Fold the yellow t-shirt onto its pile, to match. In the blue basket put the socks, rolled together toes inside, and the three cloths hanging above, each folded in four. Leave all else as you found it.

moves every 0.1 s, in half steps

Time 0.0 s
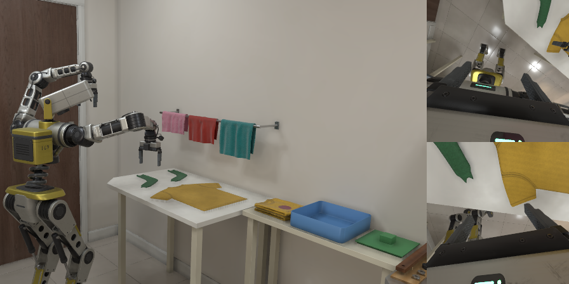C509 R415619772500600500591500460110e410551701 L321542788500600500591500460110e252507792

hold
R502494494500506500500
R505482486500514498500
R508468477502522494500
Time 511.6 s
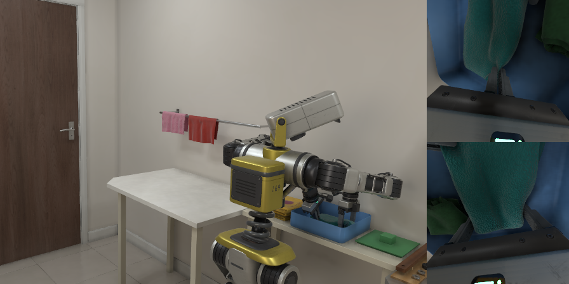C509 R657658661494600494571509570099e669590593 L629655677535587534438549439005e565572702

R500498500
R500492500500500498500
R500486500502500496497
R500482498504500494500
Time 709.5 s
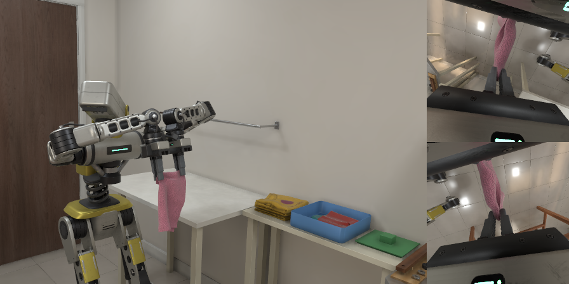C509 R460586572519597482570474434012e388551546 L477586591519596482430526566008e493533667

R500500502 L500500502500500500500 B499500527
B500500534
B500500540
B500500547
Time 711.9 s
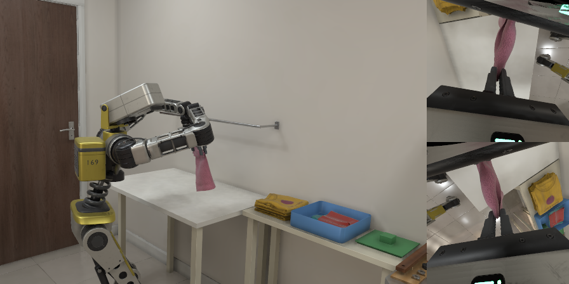C509 R492586701522597512585475546011e493551623 L479586723523596512415526455008e413533762

B500500564
B500500559
B500500554
B500500549
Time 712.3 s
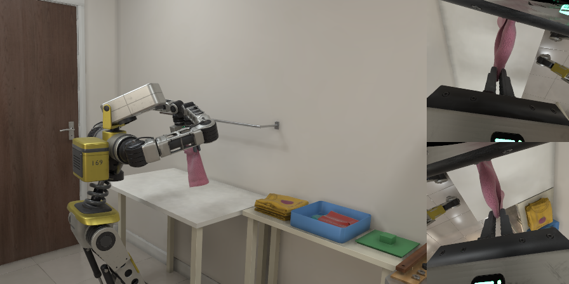C509 R483587718520597516576475560011e498551642 L467586738521596516424526441008e394533765

R500500498 B500500543
L502500498 B500500537
B500500530
B500500523
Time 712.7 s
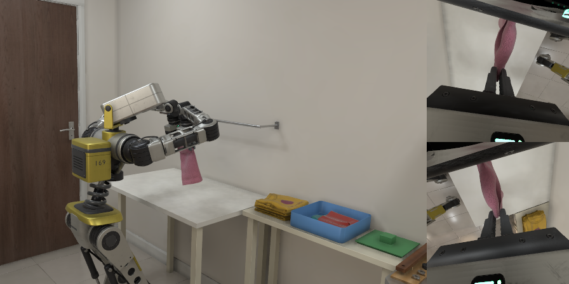C509 R476587727518597518569475567011e499551655 L458586746519596518431526433008e383533765

B500500516
R502500498 B500500509
hold
R502500498500500500500
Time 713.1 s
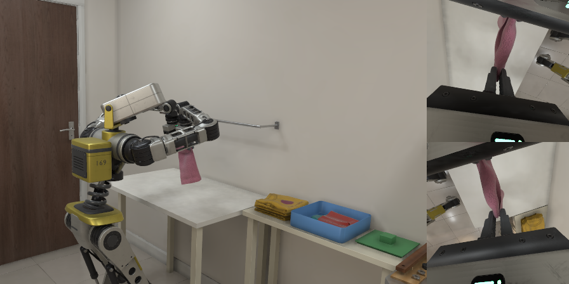C509 R475587729518597518568475569011e499551658 L456586747519596519432526431008e379533765

R500500500
L500500500
hold
hold
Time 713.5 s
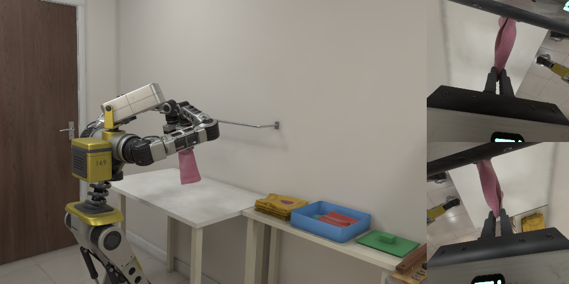C509 R475587729518597518568475569011e499551658 L456587747519596519432526431008e379533765

hold
hold
hold
hold
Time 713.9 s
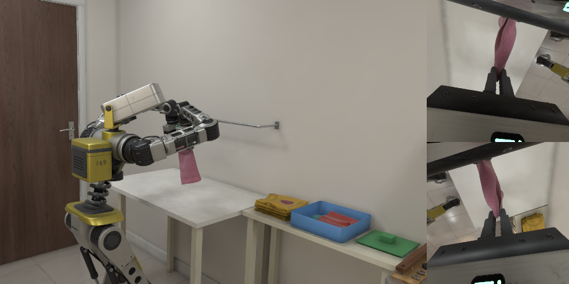C509 R475587729518597518568475569011e499551658 L456587747519596519432526431008e379533764

R511504519502500498507 L511504519502500498508
R523508538504500494504 L523508540504500496505
R536516559507500492500 L538514559507500492500
R545520570509500491500 L545520570509500491500
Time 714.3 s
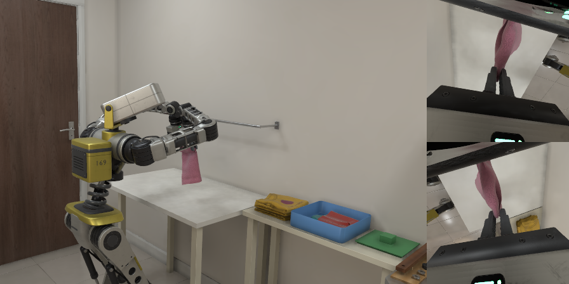C509 R480589738521595521567470567011e498552662 L462589756522595522433531433008e381536766

R549526572511500491500 L549526572509500491500e516522505
R551530568511500489500 L551530568509500491500e520522503
R553532564511500489500 L554532562509500491500e526524502
R556536560511500491500 L554536560509500491500e530528500
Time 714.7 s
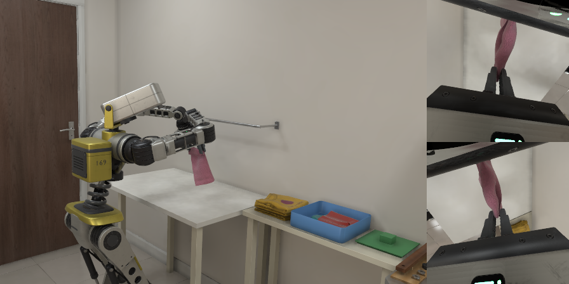C509 R491595753528592527565461565011e495556668 L473595771527592527435539435008e386541767

R560544561509500493500 L560542561509502491504e538534497
R560550559507500492500 L560548559507502492500
R545554545506500494500 L547554546504500494500
R524560524 L528560526
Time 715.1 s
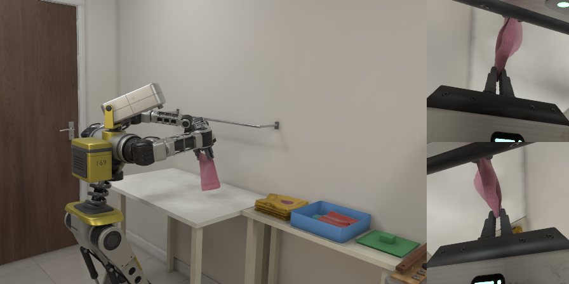C509 R501607763531590530564457563011e492563675 L483606782531590530436543436008e394550766

R494564494500500500500e508524495 L496564494500500500500
R468568468496500504500 L470568468496500504500
R455566457493500508500 L455568457493500508500e483510515
R453566454489500511500 L453566454491500509500e485510513
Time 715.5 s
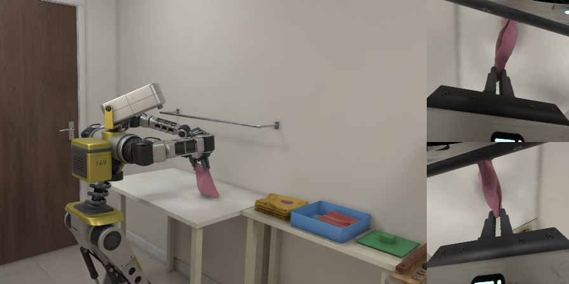C509 R495621757528592527566461565011e495568672 L477621775528592527435539435008e392554768

R455566455489500511500 L453566454489500511500e489514511
R453566454489500511500 L453566454487500511500
R451560452487500511500 L451562452487500513500
R450558450487500513500 L450558450487500513500
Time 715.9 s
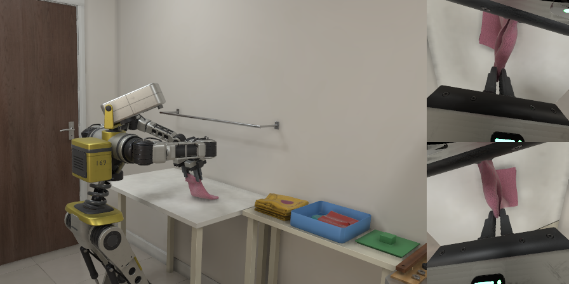C509 R486633748521596521568470567011e497574669 L468633767521596520432529433008e390558771

R448556448485500515500 L446556448487500515500
R446552446485500517500 L444552448485500517500e496516506
R444546446485498517500 L442548446483500517500e494512506
R442544444483500517500 L444542444483500517500
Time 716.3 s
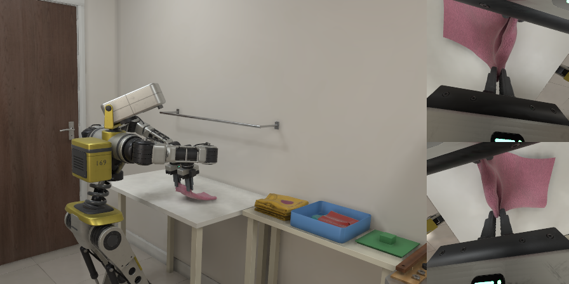C509 R473645735509599509570487570011e499581666 L455645754509599508430513430008e388561772

R446536446483500517500 L446536446485500517500
R450528450483500517500 L450528450485500517500
R459518461485500515500e500510496 L459520459485500515500
R468514470489500511500 L468514470489500511500
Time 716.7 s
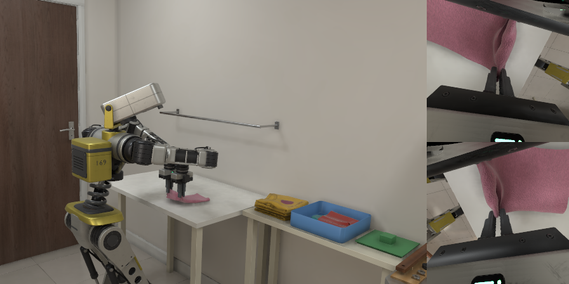C509 R464650726498600498571502570011e499585664 L445651744498600498429497430008e387565773

R481514483 L481512483494500506500
R493516491 L492514493
R498518500 L498520500
R502522502 L502522502502500500500
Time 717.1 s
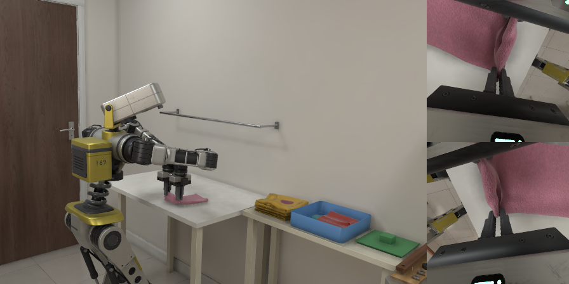C509 R462654724497600497571504570011e499587664 L444654743497600496429495430008e387568774

R508522507502500498500 L508522505504500496500
R511520511504500496500 L511520509504500494500
R511514511504500494500 L511516513504500496500
R509510509 L511510511
